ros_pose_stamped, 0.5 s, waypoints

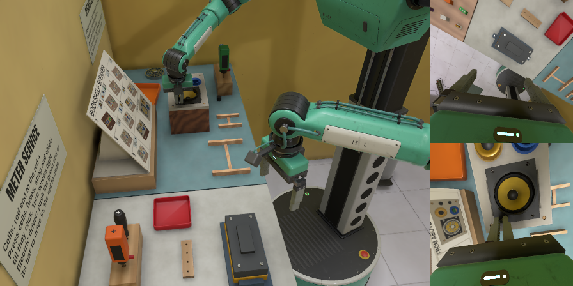R 519 -409 152, -9 -24 -97, -94 35 0, 8. L 550 290 333, 0 0 -100, 0 -100 0, 110. Base. Camera 938 737 963, -34 -68 -65, -89 46 -1
right_pose: {position: {x: 0.5190, y: -0.4086, z: 0.1516}, orientation: {x: 0.565, y: -0.815, z: 0.074, w: 0.104}}
right_gripper: {position: 0.0076}
left_pose: {position: {x: 0.5501, y: 0.2904, z: 0.3331}, orientation: {x: 1.000, y: 0.000, z: -0.002, w: 0.001}}
left_gripper: {position: 0.1100}
base: {forward: 0.0000, left: 0.0000, turn_left: 0.000}

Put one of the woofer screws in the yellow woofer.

right_pose: {position: {x: 0.5187, y: -0.4087, z: 0.1507}, orientation: {x: 0.562, y: -0.817, z: 0.074, w: 0.105}}
right_gripper: {position: 0.0206}
left_pose: {position: {x: 0.5497, y: 0.2903, z: 0.3333}, orientation: {x: 1.000, y: 0.000, z: -0.001, w: 0.001}}
base: {forward: -0.0002, left: 0.0001, turn_left: 0.000}
